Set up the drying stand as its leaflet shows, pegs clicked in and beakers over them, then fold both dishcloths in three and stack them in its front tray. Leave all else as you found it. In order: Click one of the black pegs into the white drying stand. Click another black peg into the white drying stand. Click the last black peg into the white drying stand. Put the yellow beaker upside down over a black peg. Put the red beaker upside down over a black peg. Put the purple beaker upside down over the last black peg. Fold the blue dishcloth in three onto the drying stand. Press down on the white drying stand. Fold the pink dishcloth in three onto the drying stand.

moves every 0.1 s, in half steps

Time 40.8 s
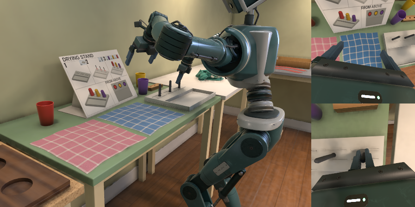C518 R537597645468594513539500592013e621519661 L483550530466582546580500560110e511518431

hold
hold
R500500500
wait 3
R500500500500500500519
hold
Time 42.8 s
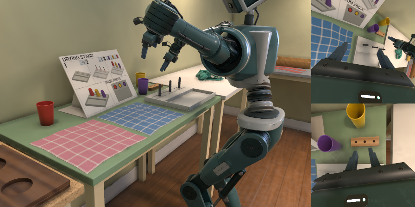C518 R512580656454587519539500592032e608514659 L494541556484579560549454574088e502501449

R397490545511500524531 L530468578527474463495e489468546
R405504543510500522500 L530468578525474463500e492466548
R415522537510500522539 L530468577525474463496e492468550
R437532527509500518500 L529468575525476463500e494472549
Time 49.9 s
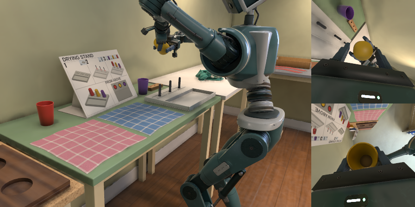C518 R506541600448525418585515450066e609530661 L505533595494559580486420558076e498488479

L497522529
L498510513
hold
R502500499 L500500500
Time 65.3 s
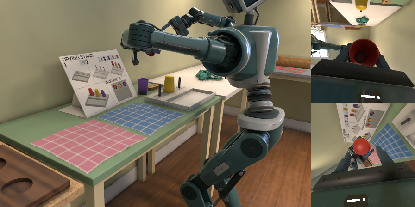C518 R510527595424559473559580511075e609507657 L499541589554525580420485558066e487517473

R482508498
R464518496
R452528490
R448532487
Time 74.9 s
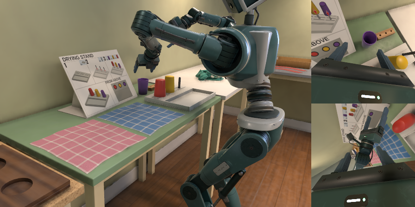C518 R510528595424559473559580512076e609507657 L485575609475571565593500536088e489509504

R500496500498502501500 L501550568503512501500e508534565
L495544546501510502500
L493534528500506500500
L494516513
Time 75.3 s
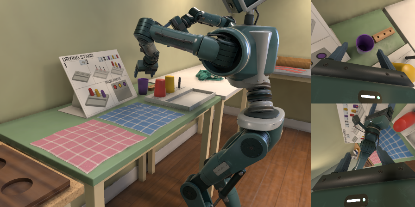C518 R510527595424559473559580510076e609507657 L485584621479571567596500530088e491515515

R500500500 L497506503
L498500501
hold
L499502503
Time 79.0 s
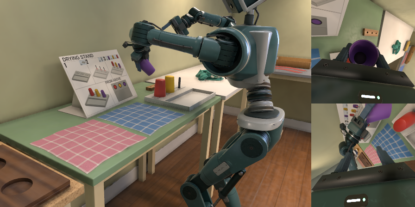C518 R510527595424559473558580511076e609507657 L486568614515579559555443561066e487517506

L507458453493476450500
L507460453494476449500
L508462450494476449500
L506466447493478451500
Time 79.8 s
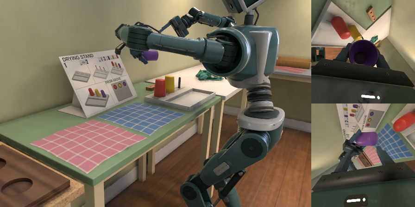C518 R510527595424559473559580511076e609507657 L489551590548559565476437574066e485520482

L508482450494478449500
L512482462494478449500
L519480482493478451500
L525476499494478453500
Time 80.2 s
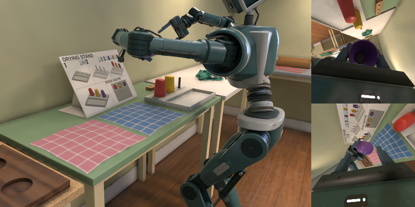C518 R510527595424559473559580511076e609507657 L492547582555542572443456569066e487523471

L531476521496478453500
L534478535496478455500
L529482534496484465500
L520486525498490475500
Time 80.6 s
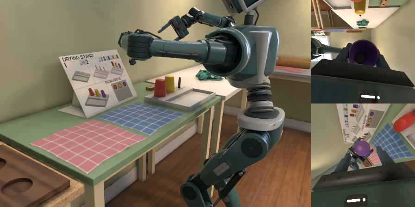C518 R510527595424559473559580511076e609507657 L498542587555529579424478561066e487525471

L509494514500494487500
hold
hold
hold
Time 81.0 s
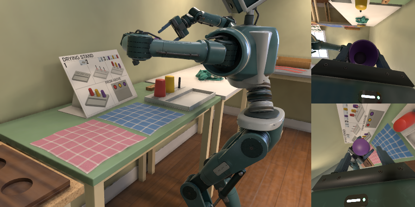C518 R510527595424559473559580511076e609507657 L499541589554525581420485558066e486525472

R482508498
R463516496
R452526490
R451530488e455502488
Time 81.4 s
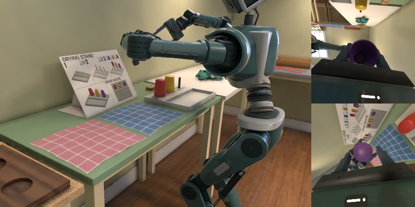C518 R503530594424559473559580511076e603508656 L499541589554525581420485558066e486525472

R459528487e462502488
R471522491e474504492
R485512495
hold
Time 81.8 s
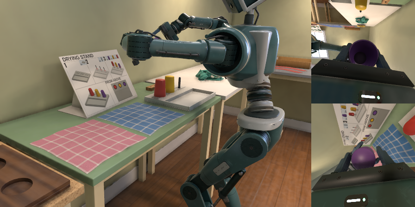C518 R497535591424559473559580511076e597508654 L499541589554525581420485558066e486525472

hold
R501500502500500500460
R501500502500500500460
R500498500500500500460
R500498500500500500460
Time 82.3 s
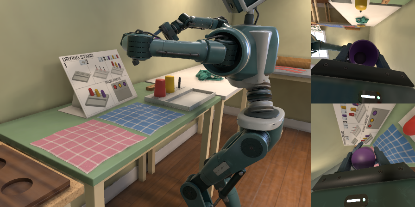C518 R497535592424559473559580511058e597508654 L499541589554525581420485558066e486525472

R500498500500500500460 L502500499
R500498500500500500490
R500500500498500501490
R500500500498500501490
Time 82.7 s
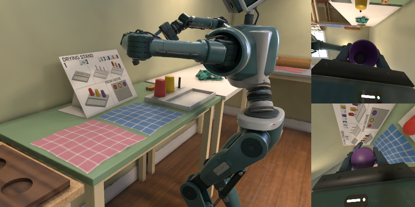C518 R497535592424559472559580510057e597508654 L499541589554525581420485558066e486525472

hold
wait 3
L500500500500500500522
hold
hold
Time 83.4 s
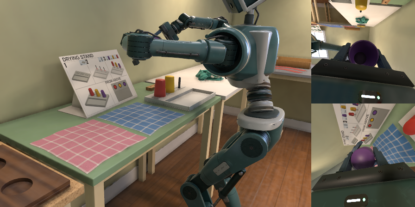C518 R497535592424559472559580510057e597508654 L499541589554525581420485558077e486525472

R500500500 L500500500
hold
hold
R508494510502500499500 L492500488
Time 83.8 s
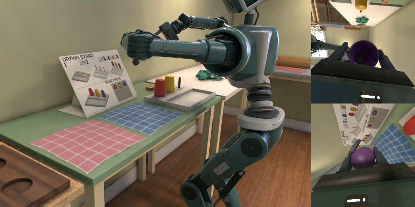C518 R497535592424559472559580510057e597508654 L500541589554525581420485558088e486525472

R522486526504498499500 L476502468
R539492543512490498500 L463506445501504504500
R548516557525476498500 L455512429505512509500
R553536564534466494500 L462514429508524516496
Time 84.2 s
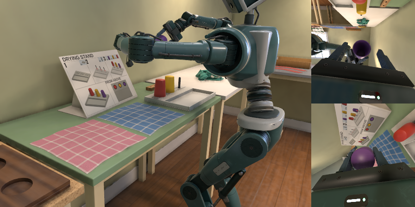C518 R504535600427563472558578523057e606510658 L492542578556525579423481561088e488527465

R554542568538464493500 L481518441513536523500
R554542568538462493500 L494520453514542527494
R552544568538462493500e548516508 L500520460515544529500
R550542569538462495500 L500520460515544531497
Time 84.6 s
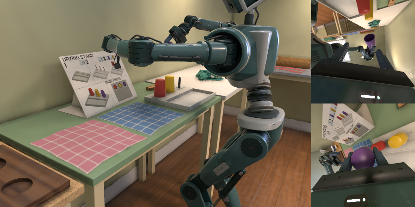C518 R516544615438574473550564559057e618515661 L490546567571530563448462576082e488529467

R552542568540462494500 L500520460516544528500e493498528
R552542568540464494500 L498520460515544529497e494492525
R553542570540464492500 L498520460515544529500
R551544567538464493500 L498520460515542529497
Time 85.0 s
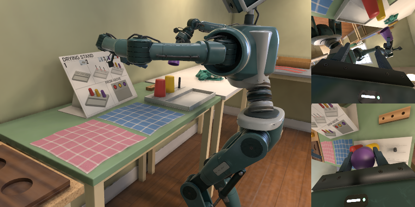C518 R527553631448583481532540586057e627519662 L489551558581540542485444582076e486529472

R546546564538462495500 L496520459516542528500
R539552554538464495500 L494520460517544530497
R527560541538466493500 L494522460515544531500
R518558526532470495500 L492522460515542529497
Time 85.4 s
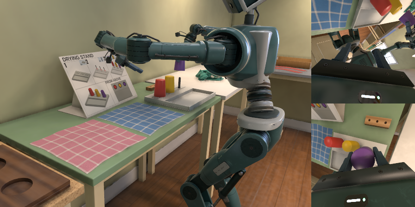C518 R535565643455589493508512599057e634522662 L488555549581554522524435572070e486528475

R508548510524478496500 L492522460515542529500
R501530504514488497500 L492522460515544529500
R500514500 L490522461517544530500
L490522461517542530495
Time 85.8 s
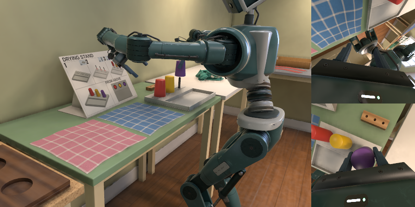C518 R536572644458591499497500600057e633524662 L486560540572569504558437551067e486527474

L490520461515542529500
L489520464515542529497
L487520464516542528500
L487520464516544528497e509494467
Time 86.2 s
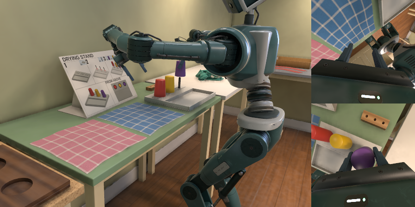C518 R536572644458591498497501600057e633524662 L484565532555583494583447521059e487527469

L487520464515544531500e512492462
L485520465515542531497
L486518467516542528500
L486518467516542528497
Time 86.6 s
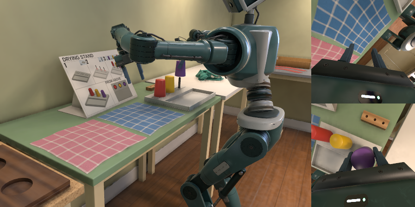C518 R536572644458591498497501600057e633524662 L481569524532594491593467486053e490526460

L486518467515542529500
L487516469515542529500
L488516472514538527500
L489512476512532521497
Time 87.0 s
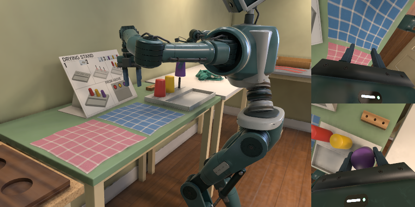C518 R536572644458591498497501600057e633524662 L478573518509600496589490455050e495527449

L491510482508526516500
L495506487506516511500
L498502494504506505500
hold
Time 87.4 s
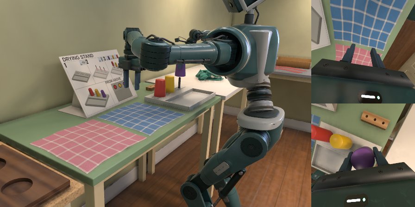C518 R536572644458591498497500600057e633524662 L477574515500600500583500444047e499528444

hold
R498518501
R496538501
R498556501
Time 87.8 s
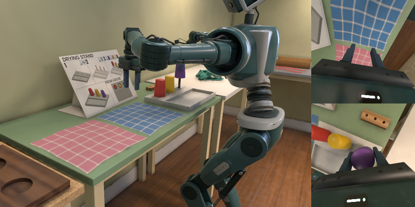C518 R536575644458591498497501600057e633525662 L477574515500600500583500444047e499528444

R500564500
R500560500
R500546500e496508499
R502534499e498504501
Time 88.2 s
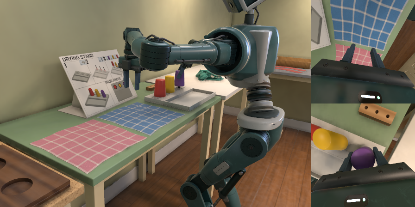C518 R536589644458591498497501600057e632528662 L477574515500600500583500444047e499528444

R500522500503498501519e496504499 L500500500
R500512500
R500504500500500500500
hold
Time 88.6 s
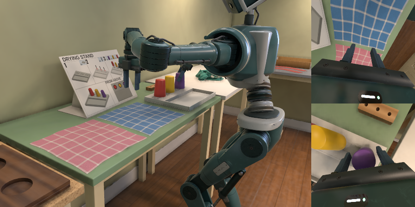C518 R536592644457591499497500600076e631529662 L477574515500600500583500444047e499528444

hold
hold
R500474500
R499446498
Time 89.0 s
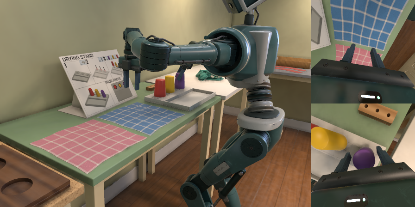C518 R536588644457590499497500600076e632528662 L477574515500600500583500444047e499528444

R499422490501496497500
R494414477502490495500
R483428447504480492500
R477448417506470487500e429462498
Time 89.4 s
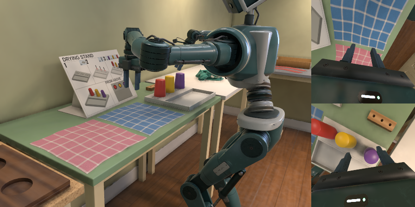C518 R533572636462592496486498599076e628523662 L477574515500600500583500444047e499528444

R473460406509464484500e413460493
R472462404509464484496e405460485
R473470401508462482500e401466478
R473480401508462482492e397468469
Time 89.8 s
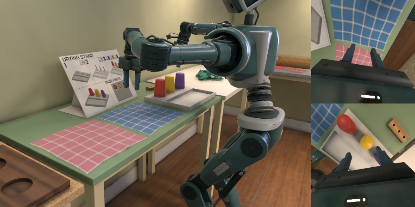C518 R528565617474596495462495592072e608515659 L477574515500600500583500444047e499528444

R471496400509462484500e397474461
R471506400507462485491e398480452
R471520402507462485500
R472530404507464485492
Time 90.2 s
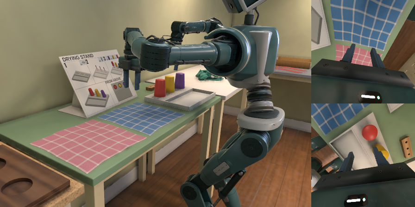C518 R522566595487599495437495577058e585510649 L477574515500600500583500444047e499528444

R473534408507466485500
R477534417508468487496
R482526437505474490500
R488518455502482493500
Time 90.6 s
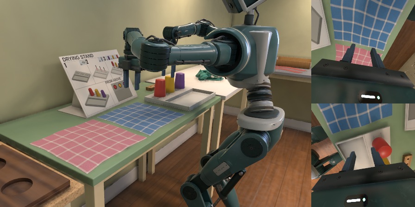C518 R517573576499600499419500559046e568512635 L477574515500600500583500444047e499528444

R494510477501492497500
hold
hold
hold
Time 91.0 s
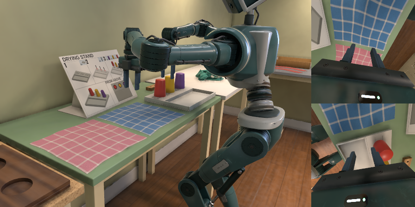C518 R517574574500600500418500557046e565513632 L477574515500600500583500444047e499528444

B498502500
B493509500
B486517500
B481524500
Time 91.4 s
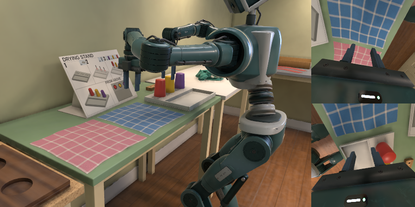C518 R517574568500600500418500557046e566513627 L478574509500600500583500444047e499528439

B479526499
B480525499
B485519500
B492510500
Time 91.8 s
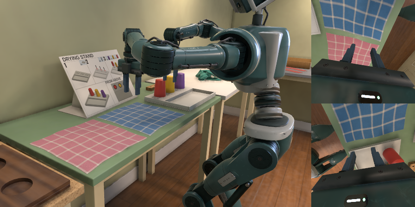C518 R518574555500600500418500557046e567513614 L479574496500600500583500444047e500528426

hold
hold
hold
hold
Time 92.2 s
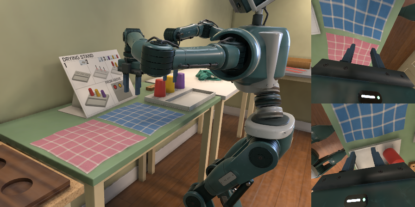C518 R519574556500600500418500558046e568513614 L479574497500600500582500443047e500528425

hold
hold
R501526497 L503526501
R500554494 L507554502500502500500
R499580490 L509580501
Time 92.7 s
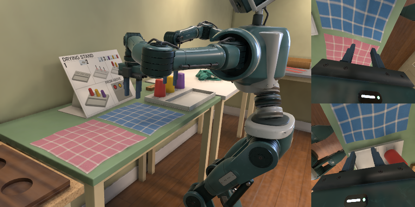C518 R519580555500600500418500557046e567516613 L480580497500600500582500443047e501530425

R499594490500502500500 L511594500500502500500
R501600491 L508602499500502500500
R500598494 L506598500
R499584498500500500500 L504582501
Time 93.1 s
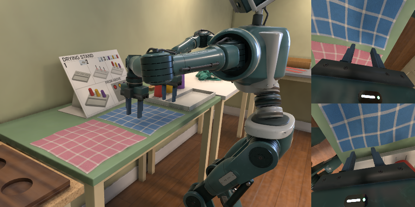C518 R518601553500600500419500558046e564527611 L482601497501600500582500442047e501535425

R500562500 L500562500
R500544500 L500544500
R502530499 L500530500
R500514500 L500516500
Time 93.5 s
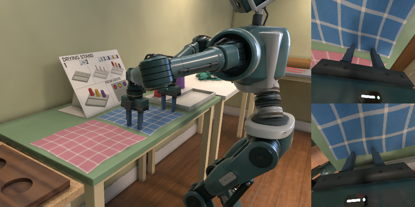C518 R519612553500600500419500558046e563533610 L482612497500600500582500442047e500538427

hold
L500504500500502500500
hold
hold
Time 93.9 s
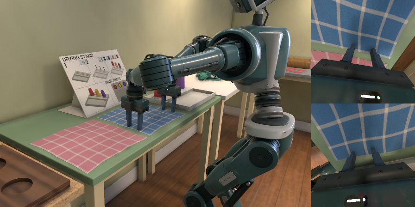C518 R519612553500600500419500558046e563533610 L482612497500600500581500442047e500538427

R500506500 L500504500500498500500
R500506500500502500490 L500504500500498500490
L500504500500498500500
R500506500499502498490 L501504502500498500490
